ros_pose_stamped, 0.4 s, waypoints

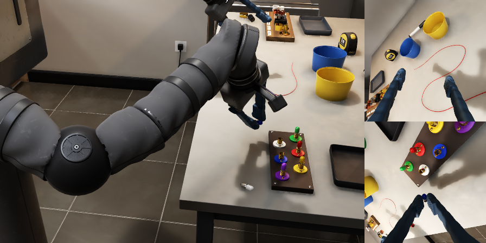R 615 107 61, 20 48 -86, -49 -71 -51, 8. L 584 456 135, 69 27 -67, -38 -65 -65, 90. Camera 624 -707 547, -18 83 -53, 98 22 1
right_pose: {position: {x: 0.6145, y: 0.1070, z: 0.0605}, orientation: {x: -0.923, y: 0.275, z: -0.026, w: 0.268}}
right_gripper: {position: 0.0079}
left_pose: {position: {x: 0.5837, y: 0.4558, z: 0.1346}, orientation: {x: -0.856, y: 0.319, z: -0.304, w: 0.269}}
left_gripper: {position: 0.0896}

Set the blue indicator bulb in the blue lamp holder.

right_pose: {position: {x: 0.6476, y: 0.0580, z: 0.0669}, orientation: {x: -0.917, y: -0.006, z: -0.332, w: 0.221}}
right_gripper: {position: 0.0058}
left_pose: {position: {x: 0.5838, y: 0.4559, z: 0.1346}, orientation: {x: -0.857, y: 0.319, z: -0.304, w: 0.269}}
